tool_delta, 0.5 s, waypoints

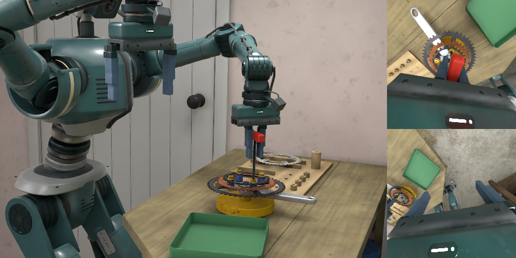R -91 133 996, 0 100 1, -74 0 -67, 110. L 155 330 1343, 1 100 -1, -95 0 -31, 18. Base. Camera 1339, 0 20 98, 100 -1 0

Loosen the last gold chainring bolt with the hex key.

R500500500 L499500501500499393482
